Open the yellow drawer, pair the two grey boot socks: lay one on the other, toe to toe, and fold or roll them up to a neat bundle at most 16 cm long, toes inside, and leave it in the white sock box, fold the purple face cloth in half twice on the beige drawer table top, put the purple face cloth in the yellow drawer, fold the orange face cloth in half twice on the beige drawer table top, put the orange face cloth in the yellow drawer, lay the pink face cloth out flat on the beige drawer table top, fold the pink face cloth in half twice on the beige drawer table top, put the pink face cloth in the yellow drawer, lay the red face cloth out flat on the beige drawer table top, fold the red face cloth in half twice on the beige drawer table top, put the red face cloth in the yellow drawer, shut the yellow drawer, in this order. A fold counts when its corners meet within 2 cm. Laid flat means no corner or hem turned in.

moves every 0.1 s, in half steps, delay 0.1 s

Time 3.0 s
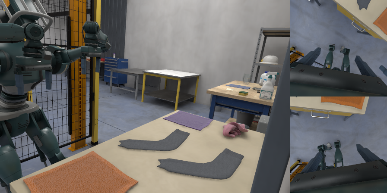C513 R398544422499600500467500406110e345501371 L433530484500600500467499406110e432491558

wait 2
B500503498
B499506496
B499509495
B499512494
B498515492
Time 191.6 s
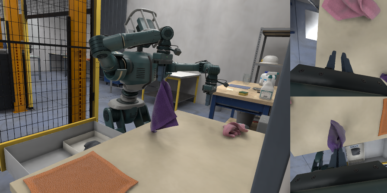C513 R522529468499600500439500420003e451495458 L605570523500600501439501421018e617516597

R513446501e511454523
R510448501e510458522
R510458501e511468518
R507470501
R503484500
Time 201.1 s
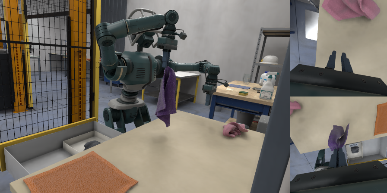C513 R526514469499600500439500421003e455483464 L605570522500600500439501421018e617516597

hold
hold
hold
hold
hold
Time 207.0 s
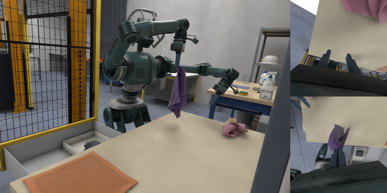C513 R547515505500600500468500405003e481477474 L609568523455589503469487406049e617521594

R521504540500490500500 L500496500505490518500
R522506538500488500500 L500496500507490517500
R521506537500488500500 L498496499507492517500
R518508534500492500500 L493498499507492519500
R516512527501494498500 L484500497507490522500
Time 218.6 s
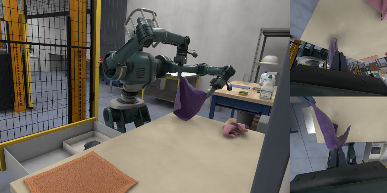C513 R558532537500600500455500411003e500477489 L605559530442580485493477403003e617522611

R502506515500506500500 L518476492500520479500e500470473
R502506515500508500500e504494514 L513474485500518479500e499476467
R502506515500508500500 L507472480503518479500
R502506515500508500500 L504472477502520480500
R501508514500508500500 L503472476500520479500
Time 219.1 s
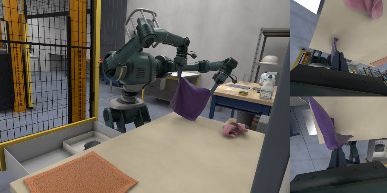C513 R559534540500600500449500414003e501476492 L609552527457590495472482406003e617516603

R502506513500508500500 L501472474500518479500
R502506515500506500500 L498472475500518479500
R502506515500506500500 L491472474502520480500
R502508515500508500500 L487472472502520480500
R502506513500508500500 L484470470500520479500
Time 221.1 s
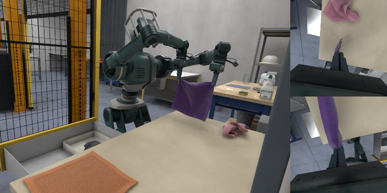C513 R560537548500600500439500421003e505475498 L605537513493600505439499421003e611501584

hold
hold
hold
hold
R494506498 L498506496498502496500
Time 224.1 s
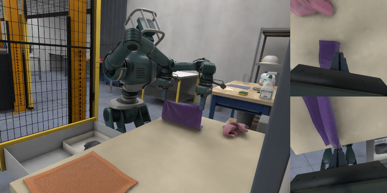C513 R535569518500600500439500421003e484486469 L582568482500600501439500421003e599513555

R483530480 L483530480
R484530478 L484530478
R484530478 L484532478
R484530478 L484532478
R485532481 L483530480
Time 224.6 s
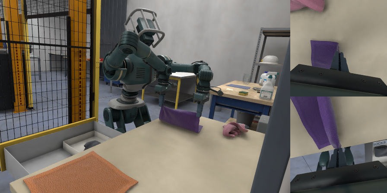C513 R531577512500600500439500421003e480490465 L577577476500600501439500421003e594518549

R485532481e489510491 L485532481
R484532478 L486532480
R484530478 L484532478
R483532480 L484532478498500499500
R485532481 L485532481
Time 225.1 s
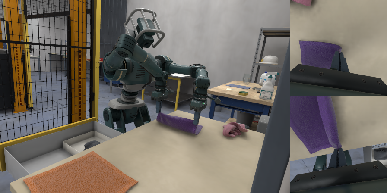C513 R527585507500600500439500421003e478493463 L573585471499600501439500421003e589522545

R485532481 L485532481
R486532480 L485532481
R487534481 L485534481
R487532481 L486532482
R489526485 L491526486
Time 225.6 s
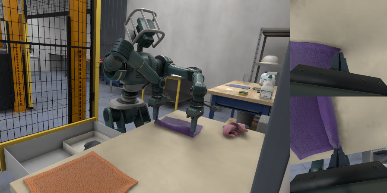C513 R523595502500600500439500421003e474500459 L569594466500600500439500421003e581528539

R491518489 L494520489
R495510496
hold
hold
hold
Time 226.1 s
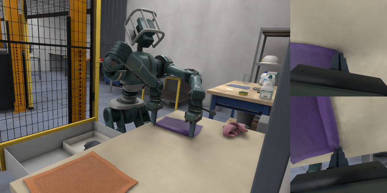C513 R521598500501600500439500421003e474501459 L567598464500600500439500421003e578530538

hold
R498500496500500503521 L496500499500500500522
R498498490 L493498496
R496498486 L488498492
R495500482 L485500490500500497500
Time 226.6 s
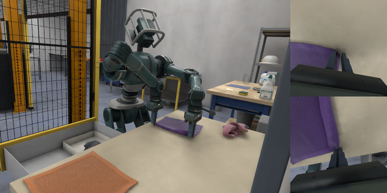C513 R521598498499600500439500420003e472501458 L566597463500600500439500421025e577530537

R493500481 L485500490498500496500
R492500479 L486500488497500495500
R492500479e474512490 L486500488495500496500
R490502481e472520489 L484502488495500496500
R490502481e470520489 L485502490
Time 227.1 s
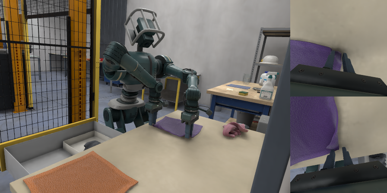C513 R518598493499600500439500421024e466503456 L562598460504600497439500421025e573530535

R490502481e473516492 L487500491498500496500
R490500481e474514493 L488500492498500496500
R489500482e476514494 L488500492497500497500
R489502482e477510496 L490500494
R489502482 L491500495498500499500
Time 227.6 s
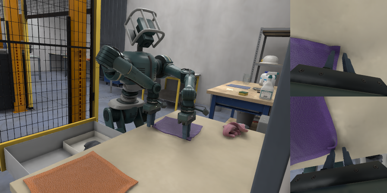C513 R516598488499600500439500421024e460506455 L559598458506600495439500421025e571530534

R487500481 L491500495497500497500
R489498482 L491498495
R494492492 L494492498
R500484500 L498484499
R503480503 L502480501
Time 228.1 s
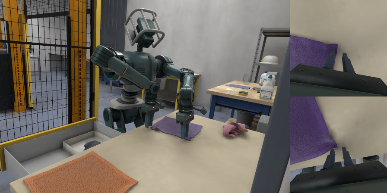C513 R513596485499600500439500421024e455506454 L557596457508600494439500421025e569529533

R503480503 L502480501
R502480504 L503482503502500501500
R503478505 L503482503
R503478505 L502480501
R503480505 L502480501
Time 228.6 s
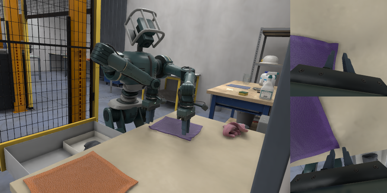C513 R514591486499600500439500421024e454504455 L558591458507600495439500421025e571527533

R503484503 L502484501
R503490503 L502490501502500501500
R502494501 L499494502
R500498500
L500500500
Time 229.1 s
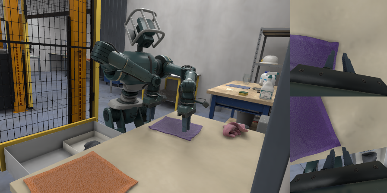C513 R515588486499600500439500421024e454502455 L558588458506600495439500421025e571525534

hold
R502502501500500500511 L502500501500500500511
R508502509500498500500 L508502509500498500500
R517502520500496500500 L518502522502496501500
R528502532500494500500 L528502535505494504500
R535502539498492499500e557492508 L535502545503490505500
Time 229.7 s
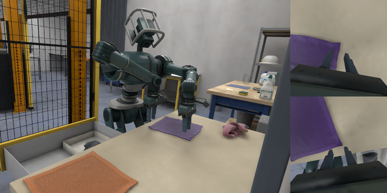C513 R516588488499600500440500420035e457502455 L560588460506600496440500420036e575524535

R538502544498490499500 L537504549503490505500
R538504544500490500500 L539504550505490507500
R535508545501492498500 L537506549505492507500e551492539
R537510543501494498500 L536510547505492504500
R535516542 L534516549
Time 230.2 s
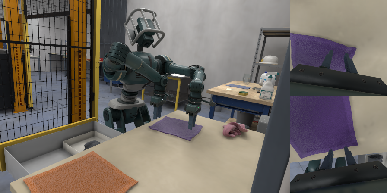C513 R526590500500600500447500415035e473502458 L569589473501600499447500415036e589523545

R532522539500498500500 L531524546
R525522532 L525522538
R517516523 L517516526
R509508511 L509508514500500500500
hold
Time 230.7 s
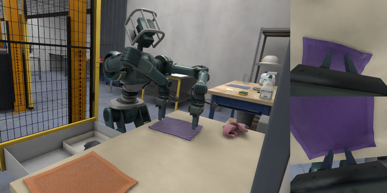C513 R534594509500600500449500414035e486506462 L577594483501600500449501414036e598524554

R500500500
hold
R500500500 L500500500
R500508500 L500508500
R500518500e506502502 L500516500
R500522500 L499520502499500502500
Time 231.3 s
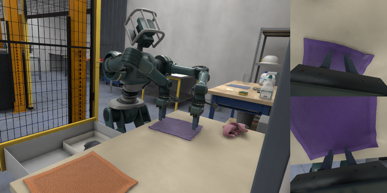C513 R534595509500600500449500414035e486506462 L577595484501600500449501414036e599524554

R500520500 L499520502
hold
R498504499 L500504500
hold
R500500500
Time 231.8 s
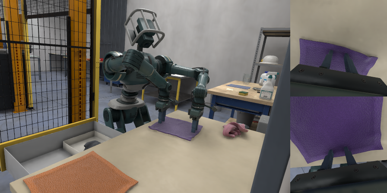C513 R534599509500600500449500414035e488508463 L577599484500600500449500414036e599527554

hold
R500502500 L500504500
R500506500 L500506500
R500508500 L500508500
R500506500 L500508500
R500506500 L500508500
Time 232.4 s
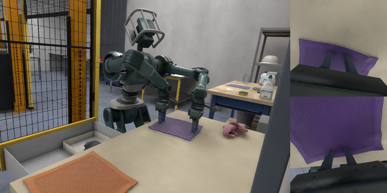C513 R534600509500600500449500414035e488508463 L577600484500600500449500414036e599527554

hold
R500506500 L500508500500500500497
L500508500500500500509
hold
hold
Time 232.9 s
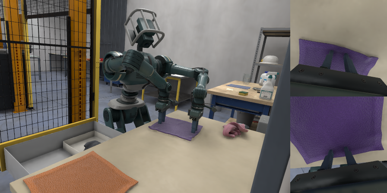C513 R534600509500600500449500414035e488508463 L577600484500600499449500414035e599527554

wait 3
R500506500502500501490 L502508501502500501490
R500506500502500501490 L502508501502500501490
R500506500500500500490 L502508501500500500490
R498506499500500500490 L500508500500500500490
R498506499500500500490 L500508500500500500490
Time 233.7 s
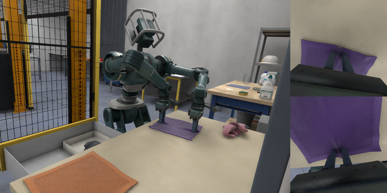C513 R534600510500600500449500414016e488508463 L577600484500600499449499414018e599527554

R498506499500500500492 L500508500502500501492
R500506500500500500494 L502508501502500501494
hold
hold
hold
L500508500500502500490
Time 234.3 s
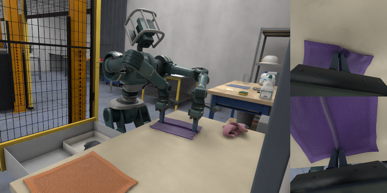C513 R534600509501600500449500414005e488508463 L577600484500600500449499414006e599527554

R500506500502500501490
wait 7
R500508500
hold
R500506500
hold
hold
hold
hold
R500498500 L502500501
R500488500 L500490503501500498500
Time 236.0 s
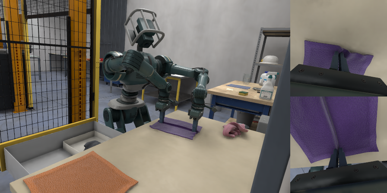C513 R534600509500600500449500414004e488508462 L577600484500600499449499414004e599527554

R502476501 L502478501501498498500
R500464503 L502464501
R502460504 L502460504
R502462504 L502460504
R503462508 L503462505
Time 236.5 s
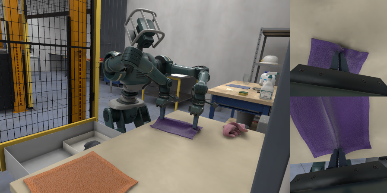C513 R534593510500600500449500414004e486505463 L577593485500600500449500414004e600524555

R505462512500502500500 L503464508500502500500
R507464514 L503464508500504500500
R505466515500502500500 L504464511
R504464514500504500500e504474511 L503462508502502501500
R507464514 L504464511502504501500
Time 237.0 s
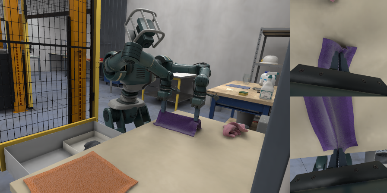C513 R536582513500600500447500415004e486498465 L578582487500600500448500415004e602517558

R510468519500504500500 L505470512500506500500
R512474526502506501500 L507474517501506498500
R513478528500506500500 L507476519501506498500
R515480529500506500500 L507478519500506500500
R513478530500508500500 L508478521500506500500
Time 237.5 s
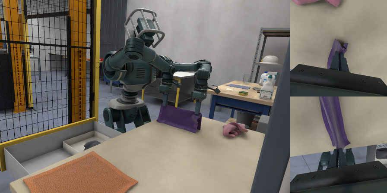C513 R538575518500600500444500417004e489494468 L580575490501600501444501417004e604514562

R513478530500508500500 L507480519500508500500
R510484525500506500500 L505484515
R508490518500504500500 L504488511500504500500
R506494508
L502498501
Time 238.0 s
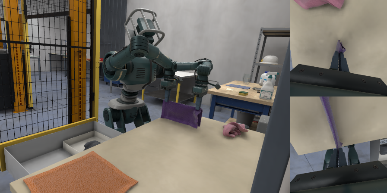C513 R541570525500600500439500420004e494492472 L581570495500600500440500420004e606512566

hold
hold
hold
hold
hold
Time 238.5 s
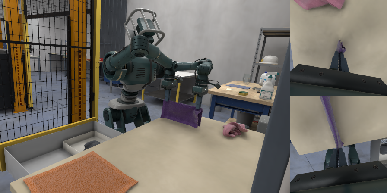C513 R542570526500600500439500421004e494492472 L582570495500600500439501420004e606512566

hold
hold
R493498505 L493500505
R485498508 L486498509500502500500
R477498514 L478494513
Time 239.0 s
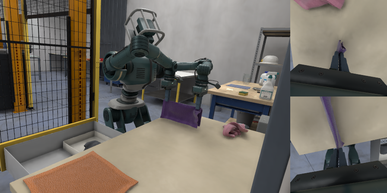C513 R541570526500600500439500421004e494491472 L581570496500600500439501420004e606512566

R471498517 L473494516
R467502513502502501500 L467500513
R465506506e487490497 L465506506
R465510501 L466510499
R467510495 L467512495
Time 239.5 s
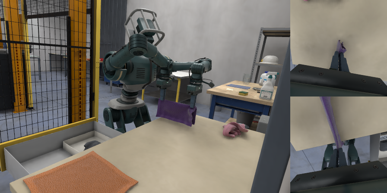C513 R533570529500600500439500421004e491489471 L572570499501600500439501421004e606511566

R472512486 L472512486
R477512477 L476512476
R478512473 L480512472
R477512472 L480512472499502502500
R478512473 L478512473
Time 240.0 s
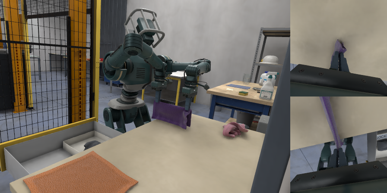C513 R526573525500600501439500421004e485490468 L566573494500600501439501421004e603513560

R478512473 L478512473
R480514472 L480514472
R478514473 L480514472e475502470
R478514473 L478514473
R478514473 L478512473
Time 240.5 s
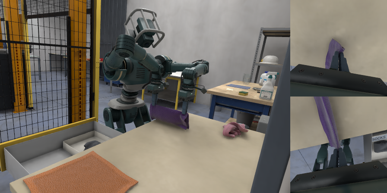C513 R520577517500600501439501421004e475494462 L560576486500600500439500421004e596515551

R480514472e468502491 L481514473
R478514473e468502491 L481514473
R480514474 L480516474
R480516474 L480518474
R481520476 L481520473
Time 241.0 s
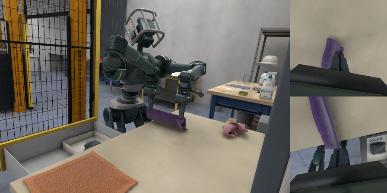C513 R515580510500600501439501421004e468495459 L555580480500600500439500421004e590517546

R481522476 L481520476
R481522476 L481522476
R481520476 L481522476
R481520476 L483522477
R481522476 L483522477
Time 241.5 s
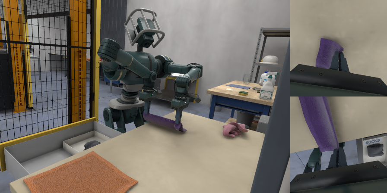C513 R510586504500600501439501421004e460499456 L550586473500600500439500421004e583521540

R483522477 L483522477
R483522477 L483522477
R483524477 L483522477
R482524478 L483524477
R483524477e467532495 L483524477
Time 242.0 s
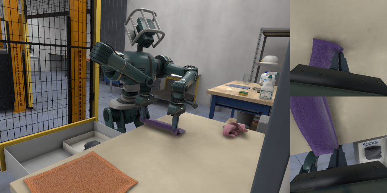C513 R505592497500600501439501421004e452504455 L545592467500600500439500421004e575525535

R484524478e467534495 L484524478
R486520482e471526496 L486520482
R489512488e482522500 L489514488
R495506493 L495506493
hold
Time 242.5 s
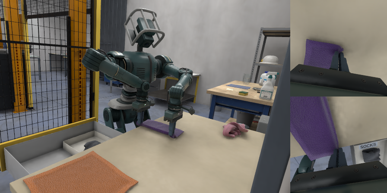C513 R501598492500600501439501421004e444511454 L541597462500600500439500421004e566529532

hold
hold
R497500497498500499513 L498500496500498500514
R495498496 L495498493
R494498492 L492498491
R491498489499500502500 L489498491
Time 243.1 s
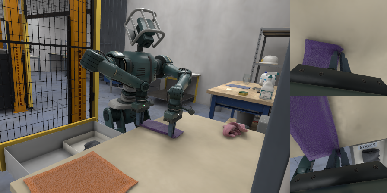C513 R500597492500600500439500421017e442511454 L540597461500600500439500421018e564529531

R489500488 L488500489
R488500489e475510502 L486500488
R486500488e470516503 L486498488e474524496
R488498489e472514505 L492498491e479538500
R494492492 L498494496500498500500e492528503
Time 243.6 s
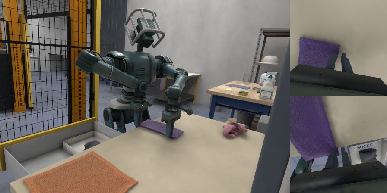C513 R498597489500600500439500421017e437513455 L537597458500600500439500421018e559532530

R497486497 L501488498e498502499
R500484500 L500484500e504494501
R502484501 L500484500
R502484501 L502484501
R502484501 L502482501
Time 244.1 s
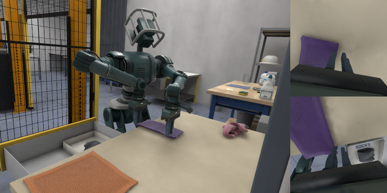C513 R497594488500600500439500421017e434513455 L537594458500600500440500420018e558534530

R500484500 L502482501
R500484500 L500484500
R500486500 L500488500
R502490501 L499490502
hold
